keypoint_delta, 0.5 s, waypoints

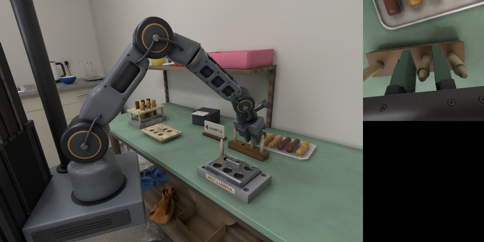R 252 338 696, 34 89 29, 65 0 -76, 26. Base. Camera 1155, -2 34 94, 100 7 0

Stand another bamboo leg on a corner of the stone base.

R500499500517501481484501520 B500500500
